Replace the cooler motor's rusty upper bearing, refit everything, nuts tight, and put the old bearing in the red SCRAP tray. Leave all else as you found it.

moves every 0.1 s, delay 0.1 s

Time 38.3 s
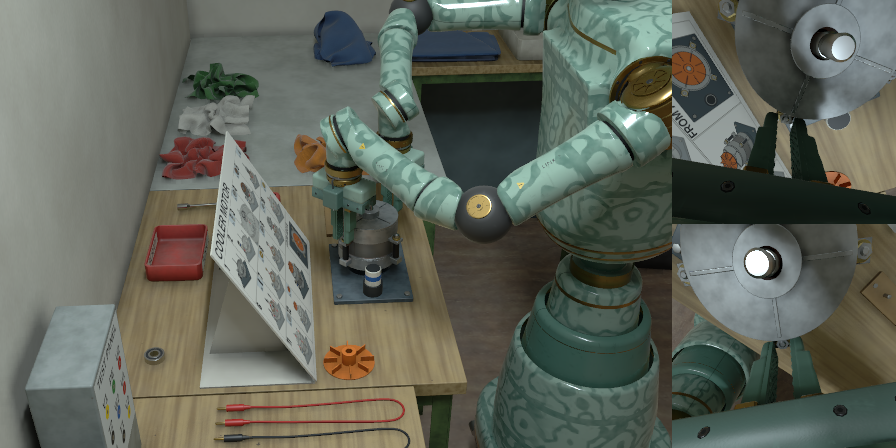C532 R526713599500600500425500567014e538636668 L502713570500600500575500434014e557672526

R502499498500534500500 L499499502500534500500
hold
hold
hold
R500500500500491500493 L501500499500491501493
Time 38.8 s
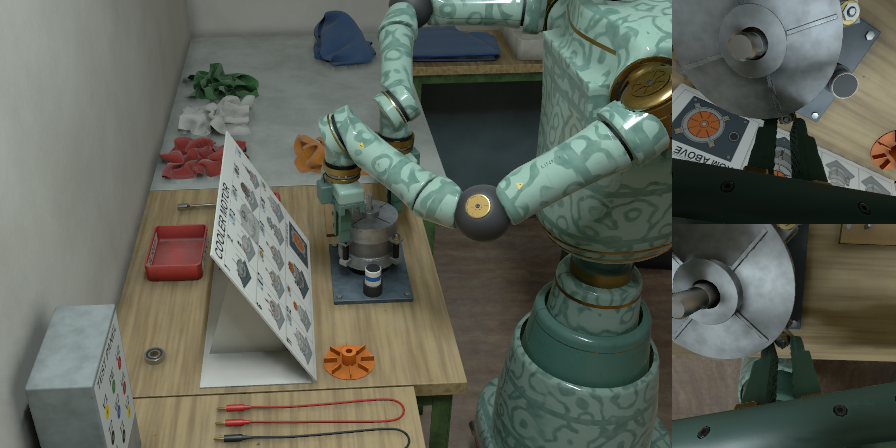C532 R526713599500600500469500595014e538632666 L502713571500600500532500405014e557672528

R499500501500481500500 L501500498500481501500
R498499502500464500500 L502500498500464500500
R498499502499449501500 L502500498501449499500e501500497
R497499501499443501500 L503500498501443499497
R497499501500446501497 L503500498501446500500
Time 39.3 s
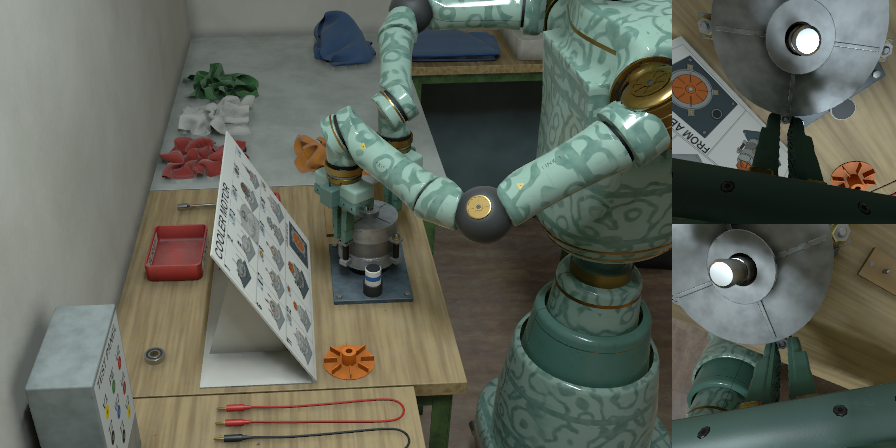C532 R526713600500600500425500567009e538636668 L502713570500600500575500434009e557672526

R498499500500467500500 L502500499500467500500
R499499500500488500500 L501500500500488500500
hold
hold
hold
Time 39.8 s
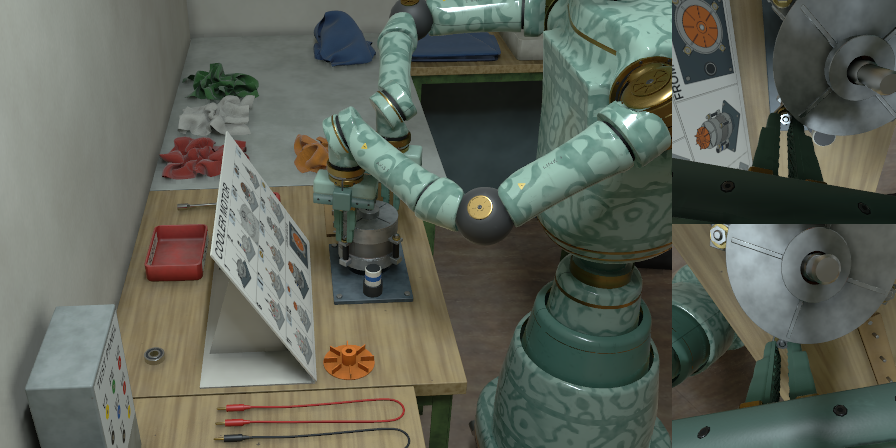C532 R525713600500600501402500520009e538639669 L503713570500600500598500480009e557671524

hold
R500499499500509500505 L500500500500509500505
R501499499500520500500 L499500500500520500500
R503500499500536500500 L498500501499536500500
R504500499500551500500 L498499502499550500500e501503507
R503499498500557500500 L499499502499556501500
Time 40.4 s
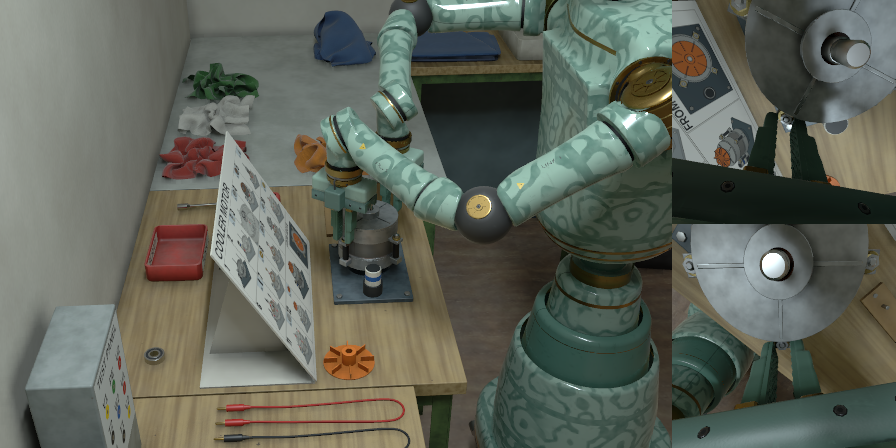C532 R525713599500600500419500558014e538637668 L502713570500600500582500442014e557671525

R503500497501554499500 L499499502499554501500
R502500498501533499500 L499499501500534500500
R501499500500512500500 L500499501500512500500
hold
L500499500
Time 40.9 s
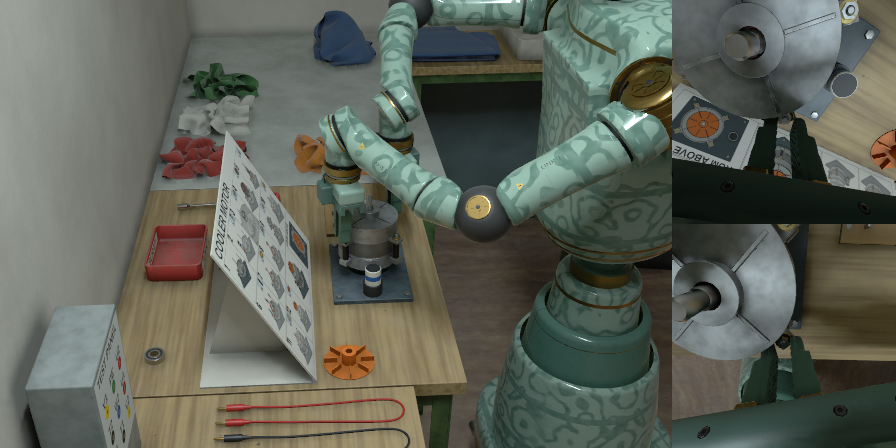C532 R526713599500600500469500595014e538632666 L502713571500600500531500405014e557672527

R500500500500498500493 L500499499500498500493
R500500500500491500500 L501499499500491500500
R500499501499481500500 L501500499500481500500
R499499501499464501500 L502500498501464500500
R498499502499449501497 L503500498501449500497e501501496
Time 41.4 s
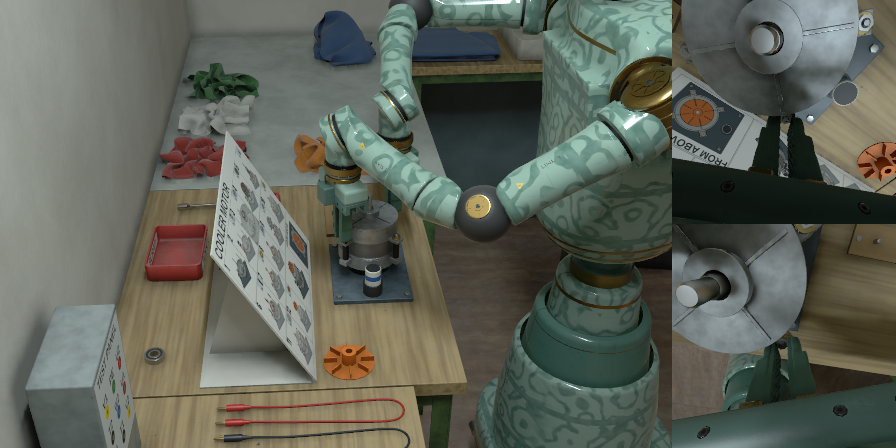C532 R526713599500600500449500586009e538633666 L502713571500600500552500414009e557672527

R498499502500443501500 L503500498501444500500
R497499501500446501500 L503500499501446499500
R498499501500467500500 L502500499500466499500
R499499500499488500500 L501500500
L501500500500499500500
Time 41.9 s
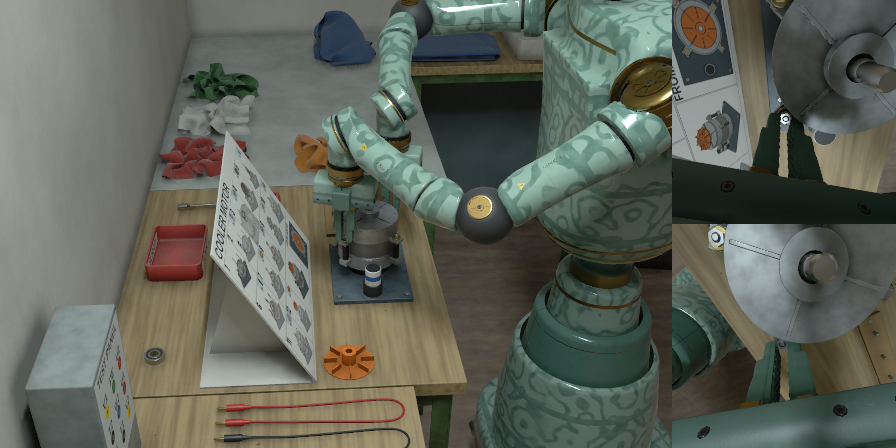C532 R525713600500600500402500520009e538639669 L503713570500600500598500480009e557671525

hold
hold
R500499500500509500505 L500500500500508500505
R501499500501520500500 L499500501500519500500
R502499499501537500500 L498500501499536500500
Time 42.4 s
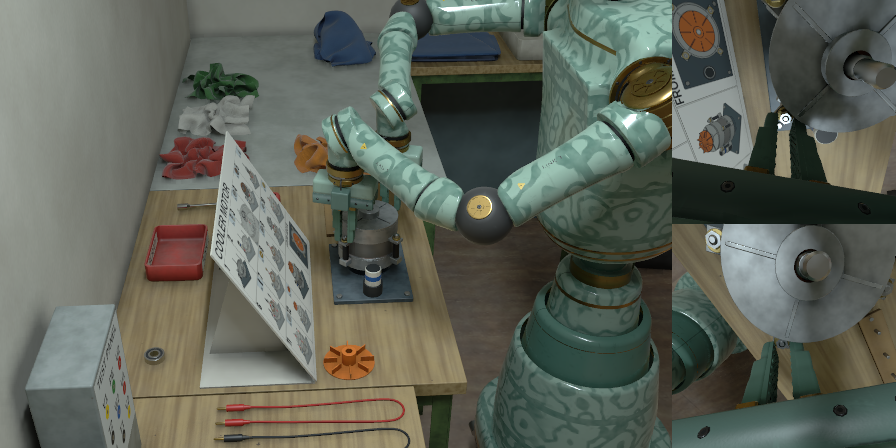C532 R525713600500600500404500529014e538639669 L503713570500600500596500471014e557671525

R504500498500551500500 L498499501499551501500e501504506
R504500498500557499500 L498498502500557501500
R503500498500554499500 L499499503499554500500
R501499498500533500500 L499499502499533500500
R501499499500511500500 L500499500500511501500
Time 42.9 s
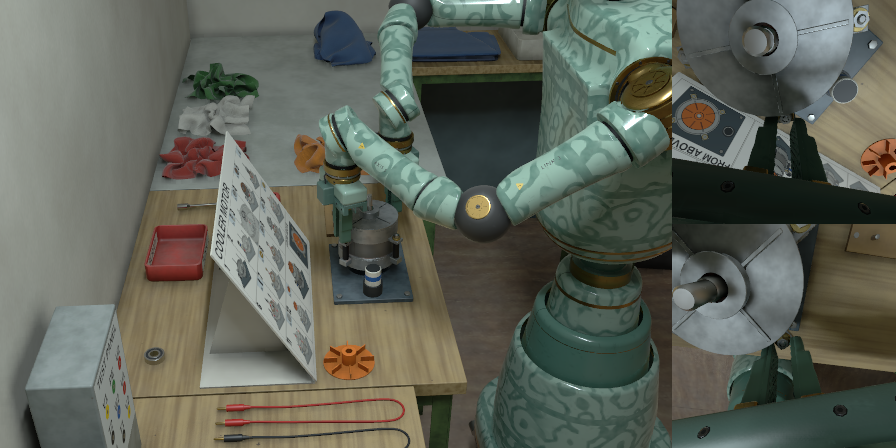C532 R526713599500600500464500593014e538633666 L502713571500600500536500407014e557672527

hold
L501500500500500500500
R500500501
R500500501500499500493 L500499500500498500493
R500500501500492500500 L500499500500491500500
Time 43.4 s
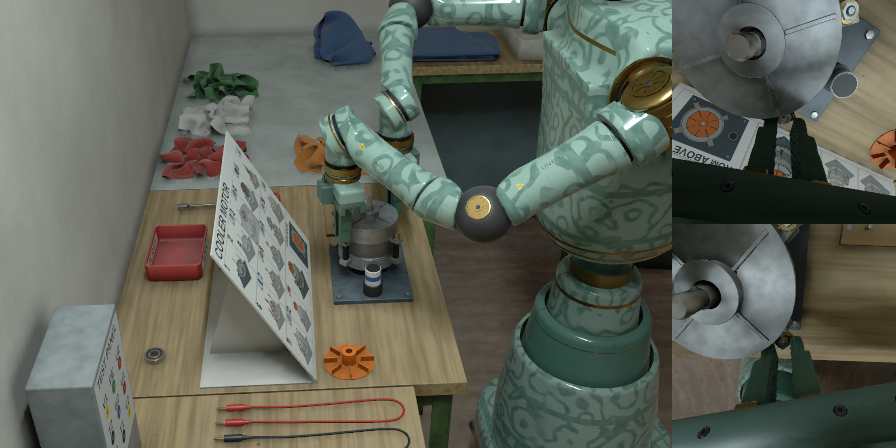C532 R526713599500600500468500595014e538632666 L502713571500600500532500405014e557672527

R500499501500481500500 L501500499500482500500
R499499502500464500500 L502500499501465500500
R498499502500450500497 L503500498501449500497
R497499502499443501500 L503500498501443500500e501500497
R497499501499446501500 L503500499501446499500
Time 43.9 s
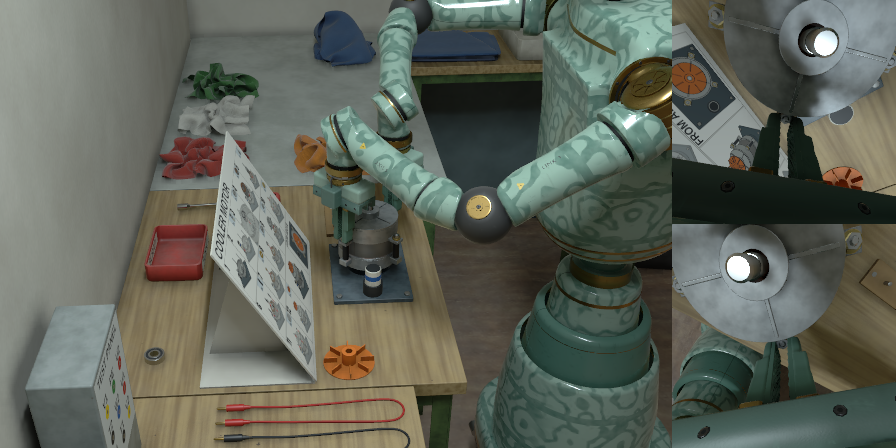C532 R526713600501600500418500558009e538636668 L502713570500600500582500443009e557672526

R498499501500467501500 L502500500501466499500
R499499500500489500500
R500499500500498500500
hold
R500499500500502501505 L500500501500501500505
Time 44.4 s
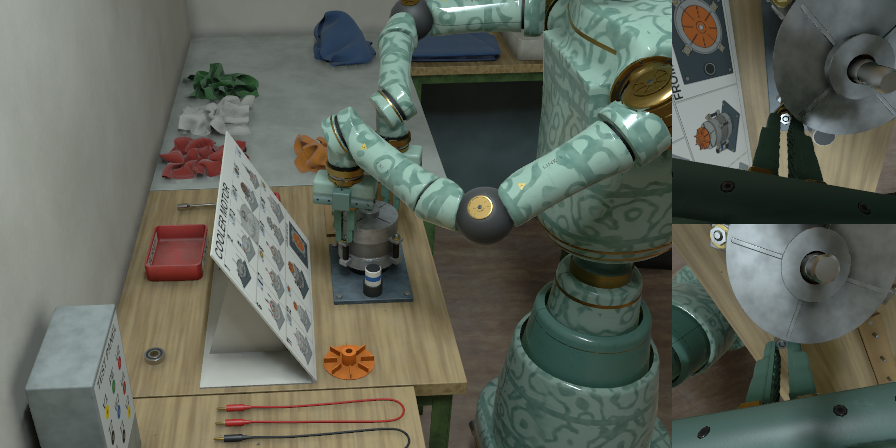C532 R525713600500600500402500520009e538639669 L503713570500600500598500480009e557671525

R500499500500509500500 L500500501500508500500
R501499500500519500500 L499499500499519501500
R503500499500535500500 L499499500499536501500
R504500498500550500500 L498499502500551500500
R503500498501557499500 L498500503500557500500e501504507
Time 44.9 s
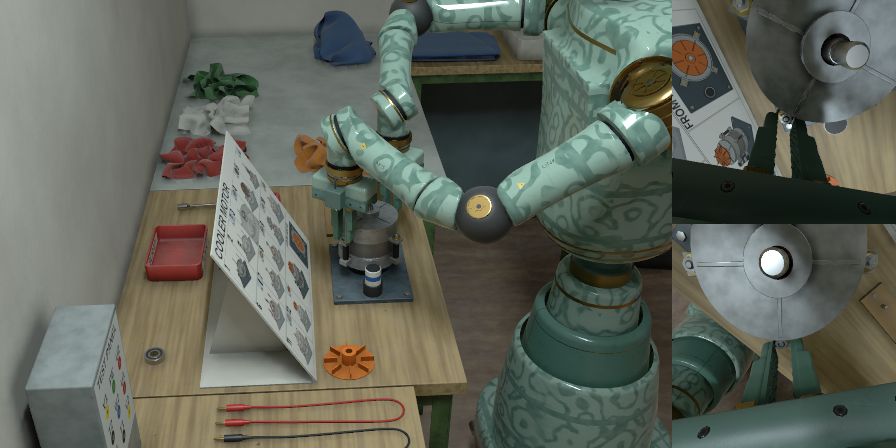C532 R525713600500600500418500558014e538637668 L502713570500600500582500442014e557672526

R502500498501554499500 L499499503499554501500
R502499498500534500500 L500499501499533501500
L500499500500512500500
L500500500500502500500
hold
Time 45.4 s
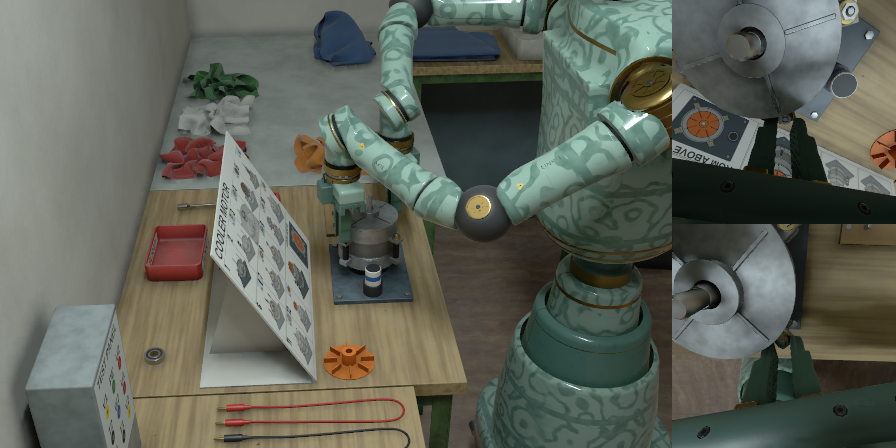C532 R526713599500600500469500595014e538632666 L502713571500600500531500405014e557672528

R500500500500499500493 L501499500500498500493
R500500501500492500500 L501499500500491500500
R500499501500481500500 L501499499500481500500
R499499502500464500500 L502499498501464500500
R498499502499450500497 L502499498501450500497
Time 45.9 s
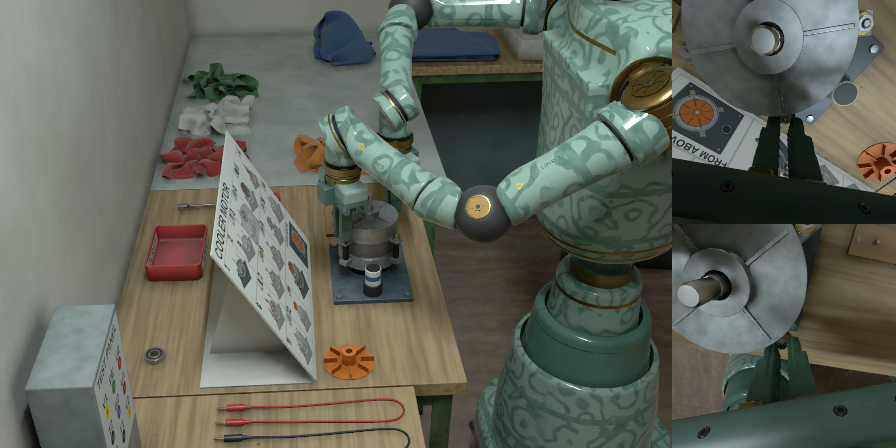C532 R526713599500600500449500586009e538633666 L502713571500600500552500414009e557672527

R497499502499443501504 L503499498501444500504
R497499502499446501500 L503499499500446500500e501500496
R498499501500467501500 L502499500500466500500
R499499501500489501500 L501499500500488500500
hold
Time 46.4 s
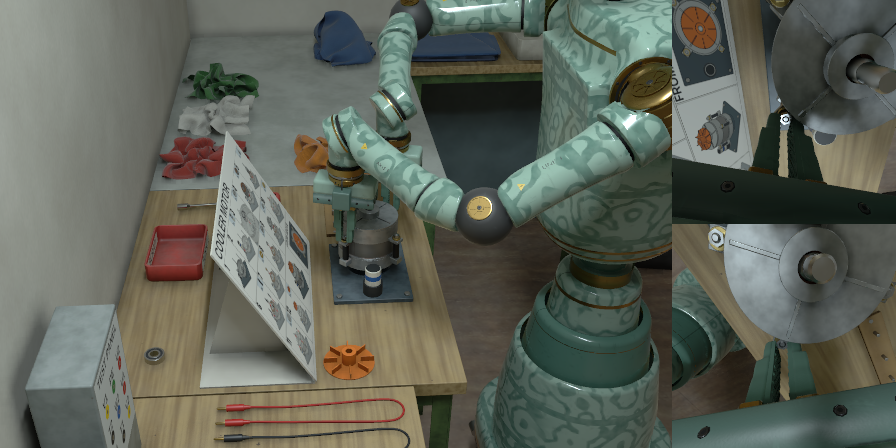C532 R525713600500600500402500521009e538639669 L503713570500600499598500480009e557672525

R500499500500500500500
hold
hold
R500499500500509500510 L500499501500509500510
R501499500500520500505 L499499501500520500505
R503500499500537500500 L499499501500536500500
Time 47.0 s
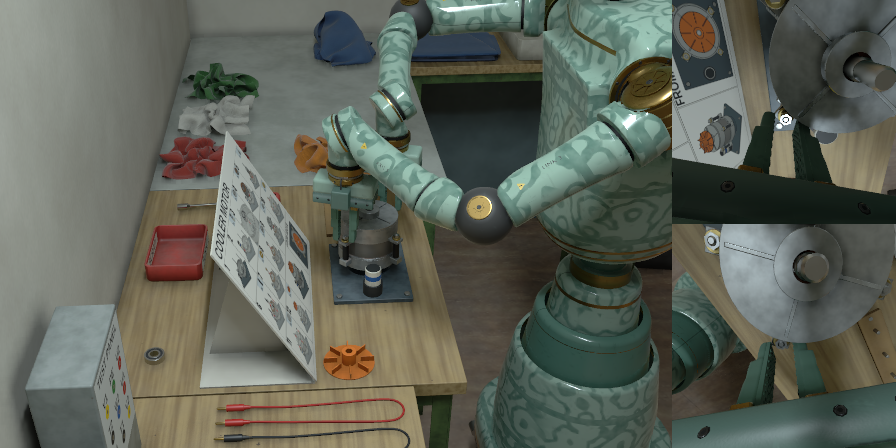C532 R525713600500600500404500529019e538639669 L503713570500600500596500471019e557672525

R504500498501551500500 L498500501499551500500
R503500498501557499500 L498500502499557500500
R503499498500554499500 L499499503500554500500e501504507
R502499499500533500500 L500499502500533501500
R501499500500511500500 L500500500500511501500
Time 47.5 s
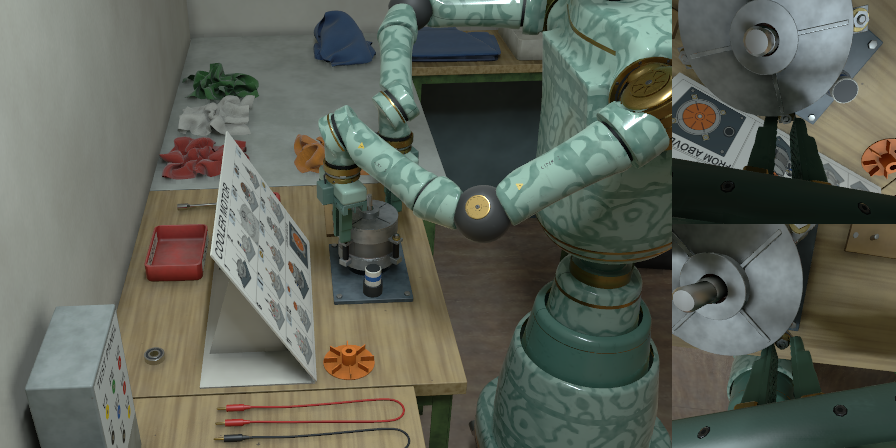C532 R526713599500600500465500594014e538633666 L502713571501600500536500407014e557672528

hold
R500500500
hold
hold
R500499500500492500493 L501499500500491500493
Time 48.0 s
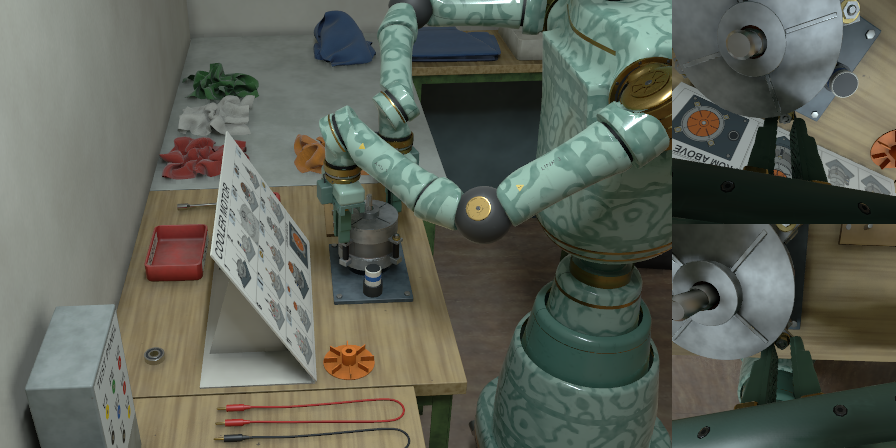C532 R526713599500600500469500595014e538633666 L502713571500600500532500405014e558673528

R500499501500481500500 L502499499500480500500
R500499502500464500500 L502499499500464500500
R499499502499449501500 L503499498501450500500
R498499502499443501497 L504499499501443500497
R498499502500446501500 L504499499501446499500
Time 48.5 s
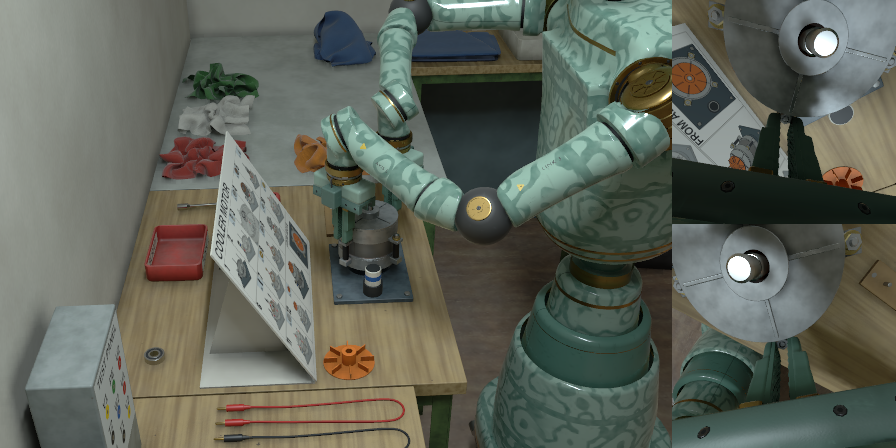C532 R526713600500600500418500558009e538636668 L502713570499600500582500443009e557672526

R498499501500467500500 L503499500501467499500
R499499500500489500500 L501499500500489500500
L501499501500498500500
hold
hold
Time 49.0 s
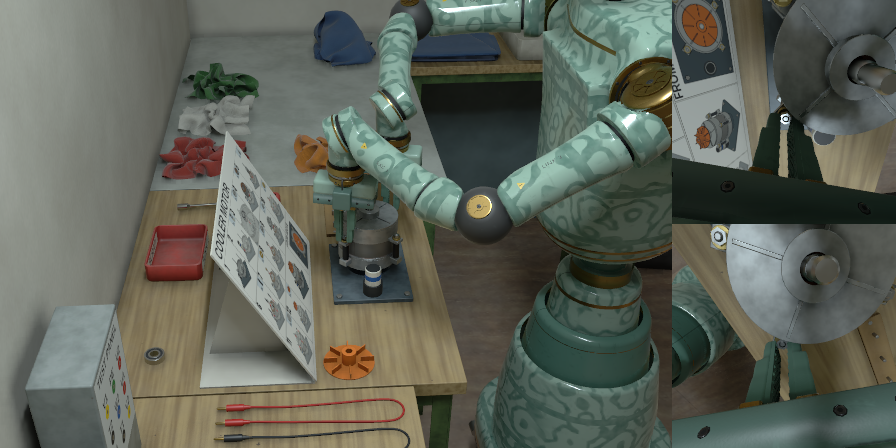C532 R525713600500600500402500520009e538639669 L503713570500600499598500481009e557671524

R501499500500509500505 L500499501500509500505
R501499500500520500500 L500499501500520500500e502503504
R502499499500536500500 L499499501500537500500
R504500498500551500500 L498500501499551500500
R504500498501557500500 L498500502499557500500
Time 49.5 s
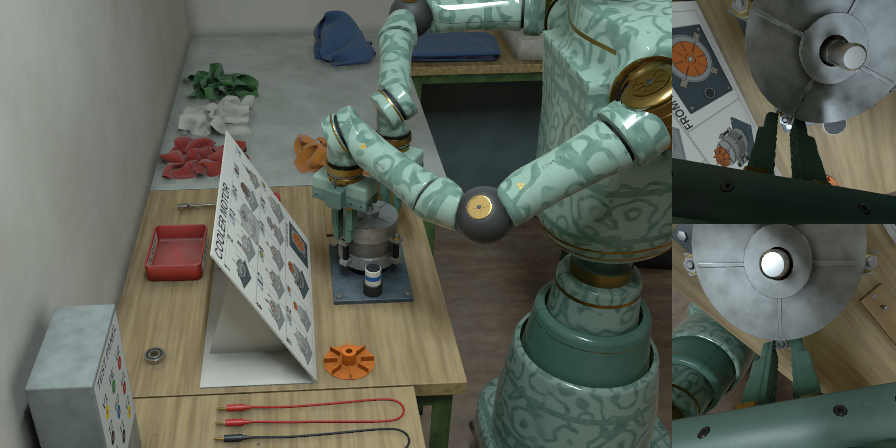C532 R525713600500600500419500558014e538637668 L502713570500600500582500442014e557672526

R502500498501554499500 L498499503500554500500
R501499498500534499500 L499499502500533501500
L500499500500511501500
hold
hold
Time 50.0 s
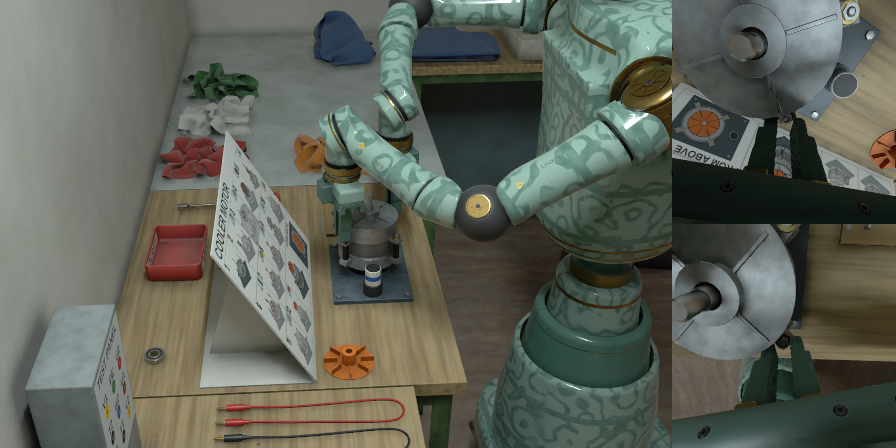C532 R526712599500600500469500595014e538632666 L502713571500600500532500405014e557672527

R501500501500492501493 L501500500500491500493e501503502
R500500502500481501500 L501500499500480500500
R500500502500464500500 L502499499500464500500
R499500502500449500500 L503499498501450500500
R498500502499443500497 L503499498501444500497
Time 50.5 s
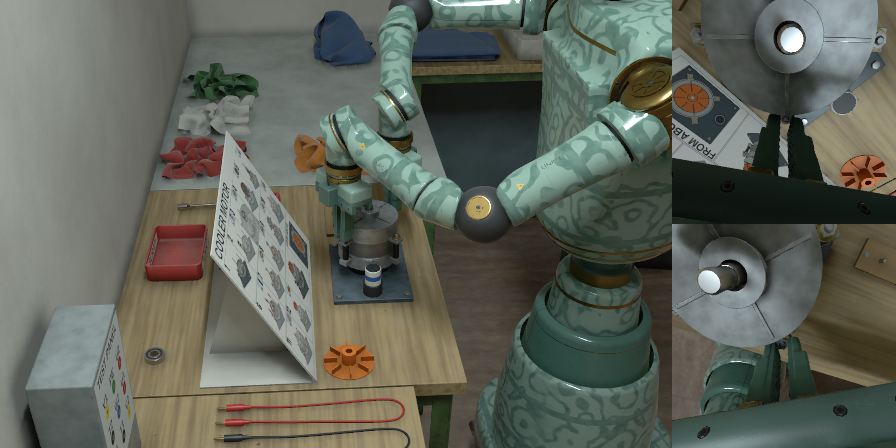C532 R526712599500600500433500574009e538634667 L502713570500600500568500426009e557672527

R498500502499446501500 L504499499501446499500
R499500501500466501500 L503500499500466499500
L501500500500489500500
L501500500500498500500
hold
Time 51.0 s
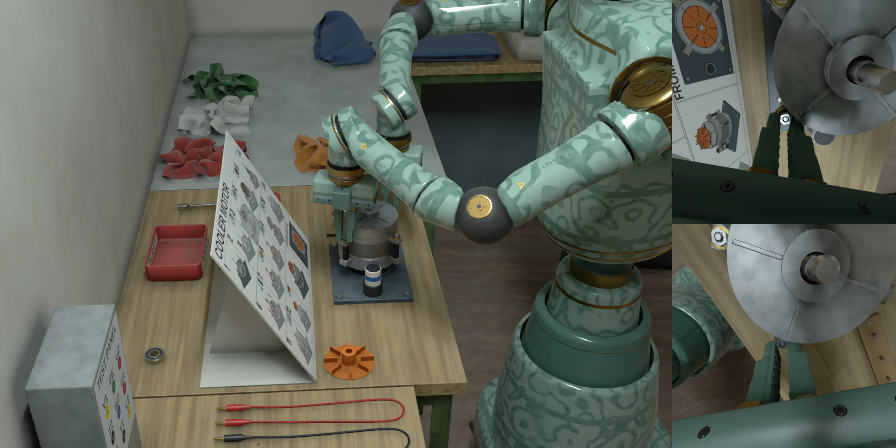C532 R525712600500600500402500520009e538639669 L503713570500600500598500480009e557671524

hold
R501500501500508500505 L500500500500509500505
R501500500500519500500 L500499501500520500500e501503504
R502499499500536499500 L499499501499536500500
R503499498500551499500 L498500501499551501500
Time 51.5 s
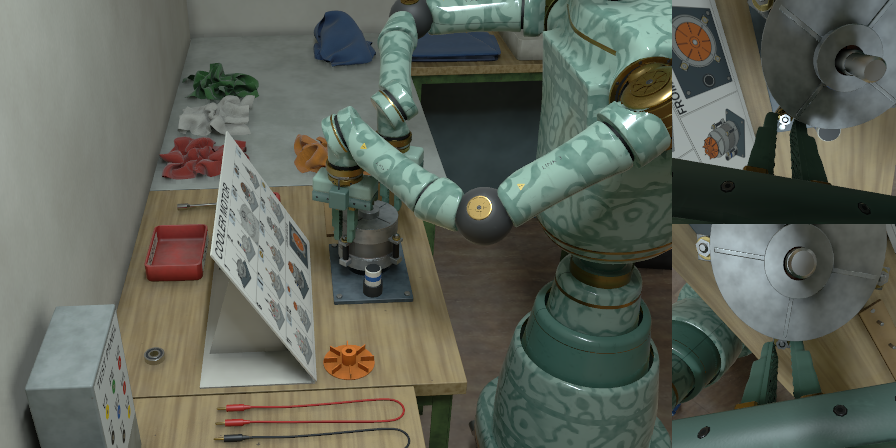C532 R525713600500600500409500541014e538639669 L503713570500600500591500460014e557672525

R503500498501557500500 L498499502499557501500
R503499498501554500500 L499499503499554500500
R502499498500534499500 L499499502500534500500
R501500499500512499500
hold
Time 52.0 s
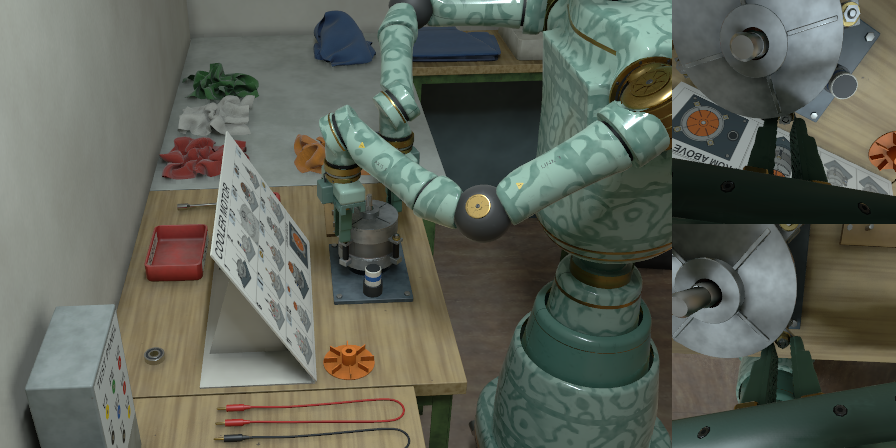C532 R526713599500600500469500595014e538633666 L502713571500600500532500405014e557672527

hold
R500499501500491501493 L501499499500492500493e501502502
R500499502499480501500 L501499499500481500500
R499499502499464500500 L502500498500464500500
R499499502500449500500 L502500498500449500500
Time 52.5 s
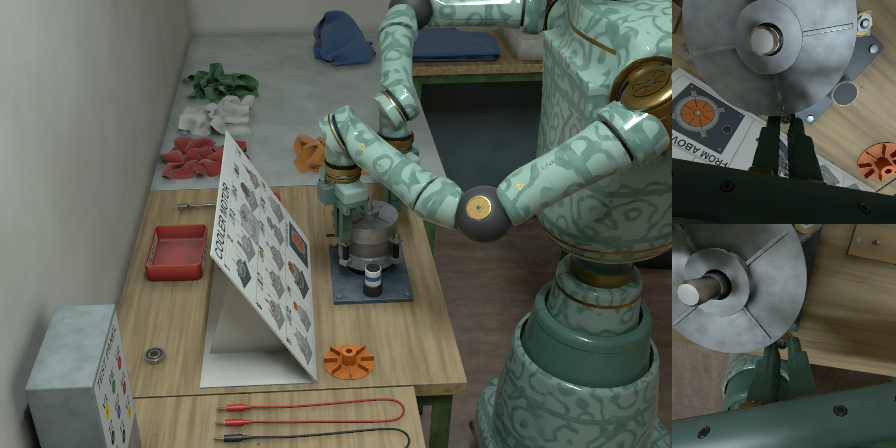C532 R526713599500600500449500586009e538633667 L502713571500600500551500414009e558673528

R498499502500443501497 L503500498500443500497
R497499502499446501500 L503500498501446500500
R498499501500467500500 L502500499501467500500
R499499501500488500500 L501500499500488500500
hold
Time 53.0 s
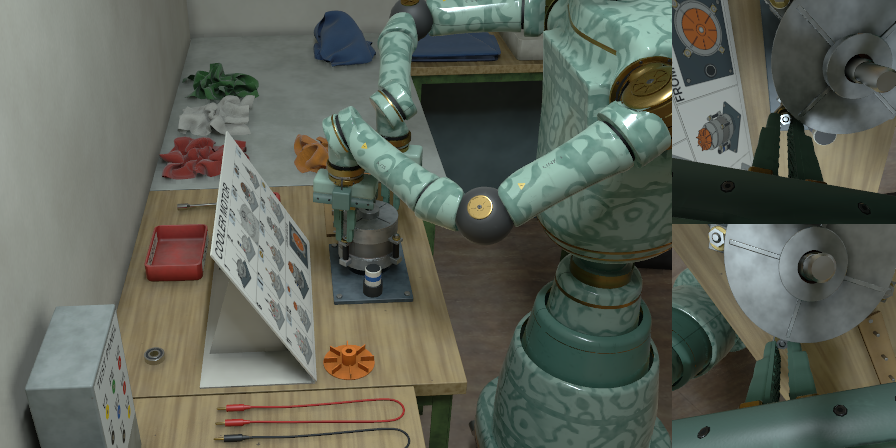C532 R525713600500600500402500521009e538639669 L503713570500600500598500480009e557671524

hold
R501499500501509501505 L500500500499509500505
R501499500501520500500 L499500500499520500500
R502499499500536500500 L499499501500536500500e501504506
R503499499500551500500 L498499502500550500500
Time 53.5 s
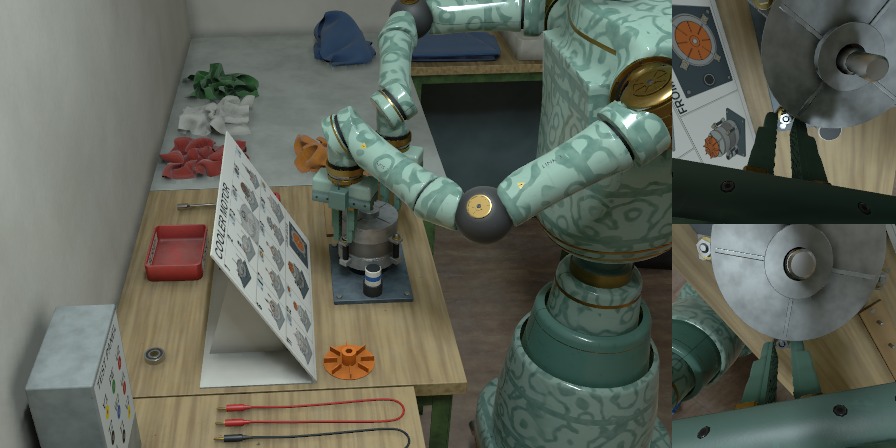C532 R525712600500600500409500541014e538638669 L502713570500600500591500459014e557671525

R504499498501557499500 L498499503499556500500
R503500497501554499500 L499499503499554501500
R501500498500534500500 L500499501500534501500
R501499500
hold
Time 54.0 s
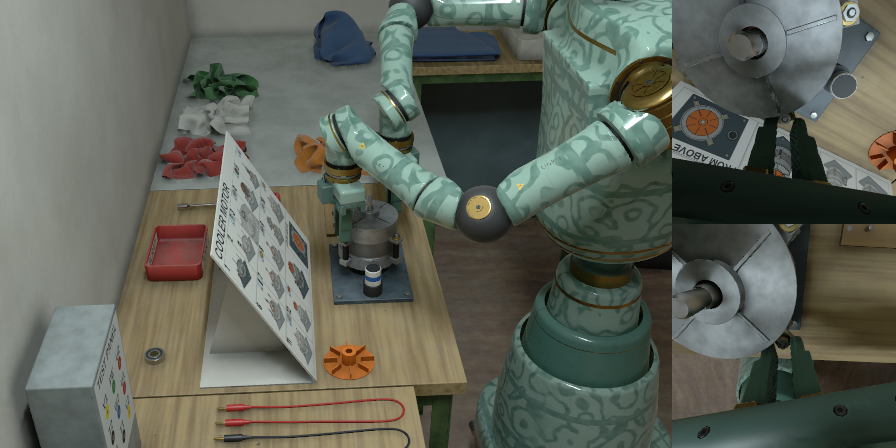C532 R526712599500600500469500595014e538632666 L502713571500600500532500405014e558672527

L500500500500500500500
R500500500500500500500
hold
R500499500500498500493 L501499500500498500493
R500499500500491500500 L501499500500491500500
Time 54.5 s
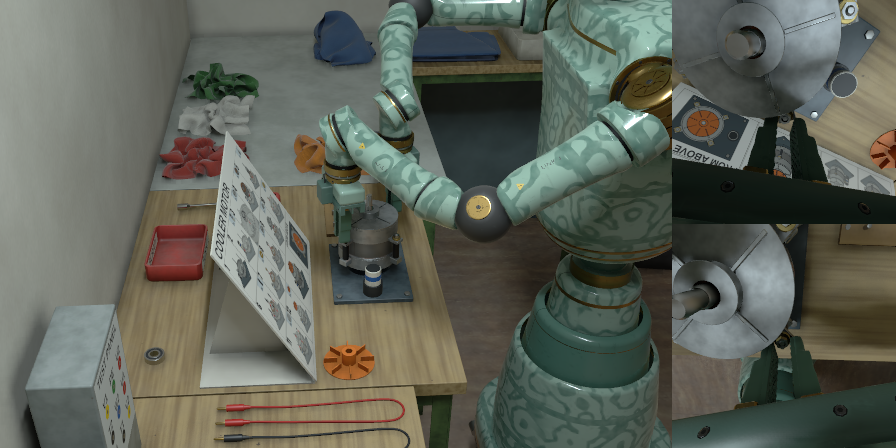C532 R526712599500600500468500595014e538632666 L502713571500600500532500405014e558672527

R500499501500482500500 L501499499500482500500
R499499502500465500500 L501499498500465500500
R498499502499449501497 L502499498500449500500e500500497
R498499502499443501500 L503499498500443500497
R497499501500446501500 L503499498501446500500
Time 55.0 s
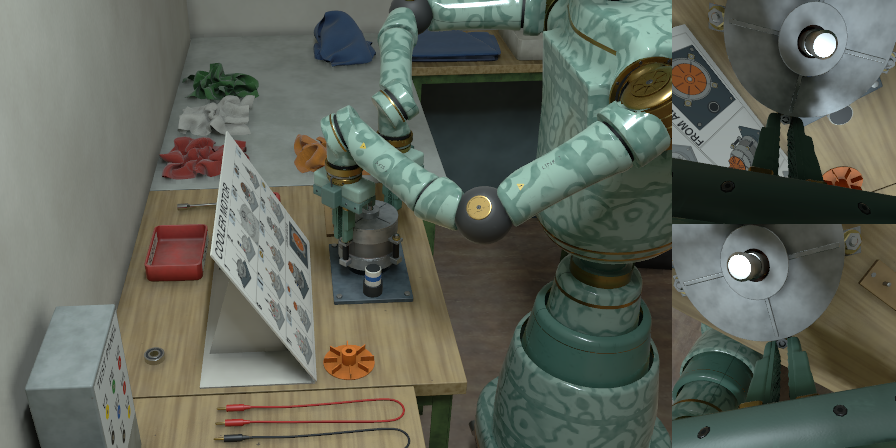C532 R526712600500600500418500558009e538636668 L502713570500600500582500443009e557672526

R498499501500467500500 L502499499501466500500
R499499500500489500500 L501499499500488500500
hold
hold
R500499500500509501505 L500499500500509500505
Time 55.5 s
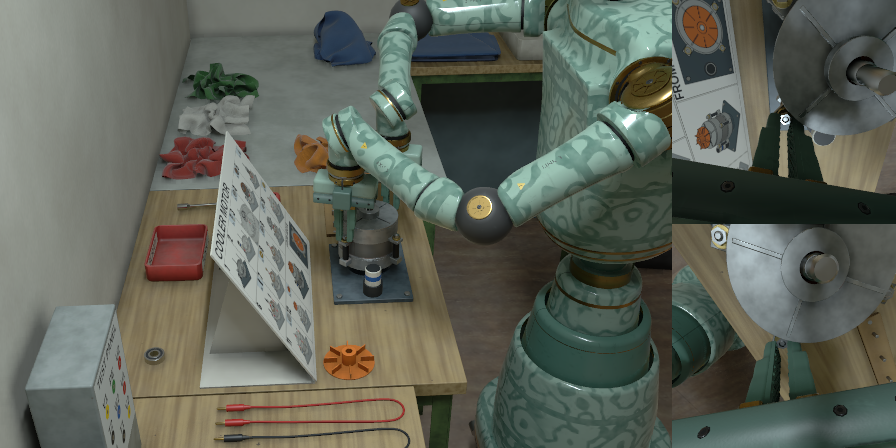C532 R525712600500600500402500520009e538639669 L503713570500600500598500481009e557671525

R501499500500520500500 L499499500500520500500
R502499499500537500500 L499499501499536500500
R504500498500551500500 L498500502499551500500e501504508
R504500498501557499500 L498499502499557500500
R503500498501554499500 L499499503499554500500
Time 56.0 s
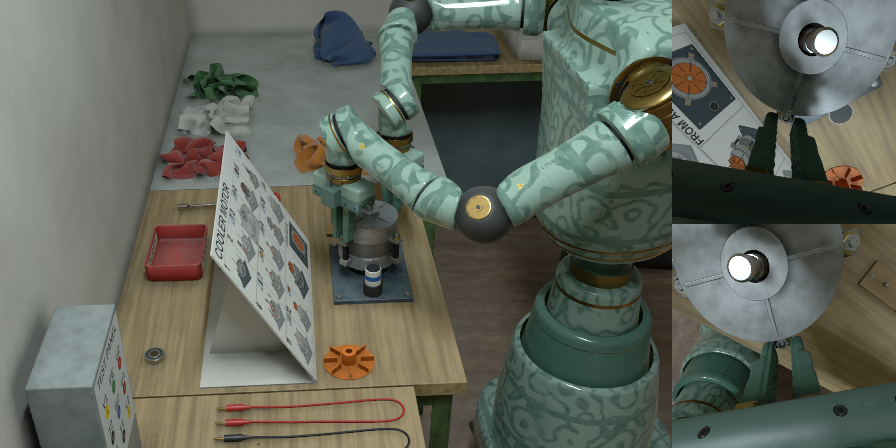C532 R526712599500600500433500575014e538636668 L502713570500600500567500426014e557672526

R501499498500533500500 L499499501500533501500
R501499499500512500500 L500500500500512501500
hold
hold
R500500501500491500493 L501499500500491500493
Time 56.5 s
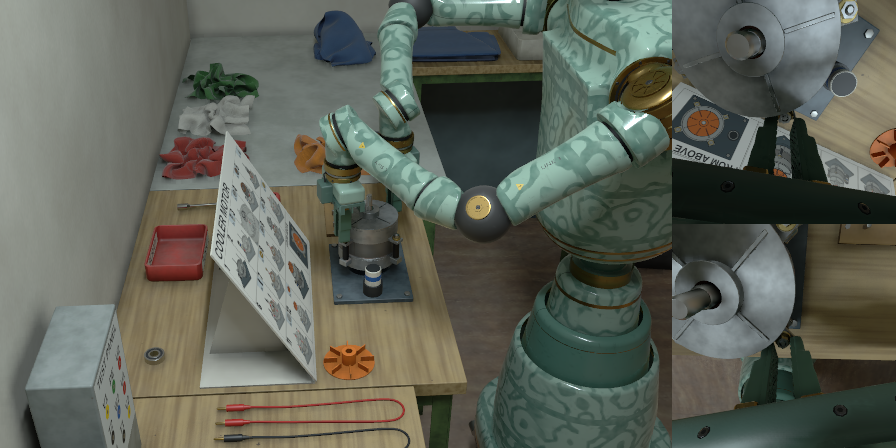C532 R526712599500600500469500595014e537632666 L502713571500600500531500405014e557673528

R500500501499480500500 L501499500501480500500
R499500502499464501500 L502499499501464500500
R498500502500449501500 L503499498501449500500
R498499502500443501497 L503499498501443499497e501499496
R497499502499446500500 L503499499501446499500
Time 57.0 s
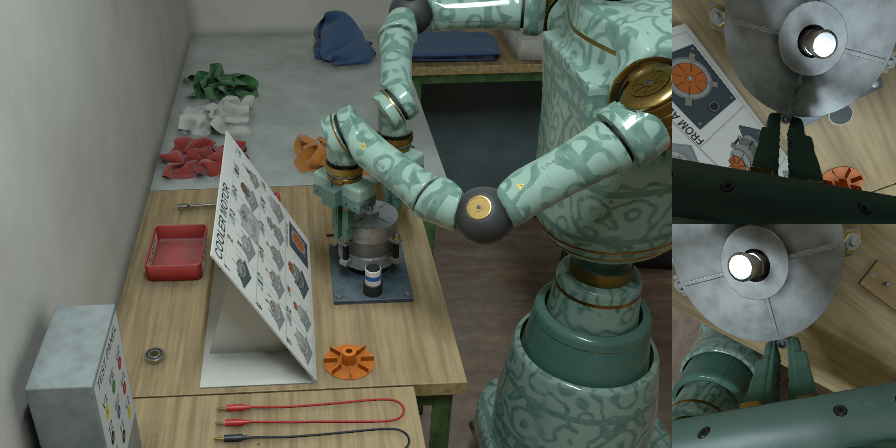C532 R526712600500600500418500558009e538636668 L502713570500600500582500443009e557672526

R498499501500467500500 L502499500500467500500
R499500501500489501500 L501499500500489500500
R500500500500498501500
L501500500500500500500
hold
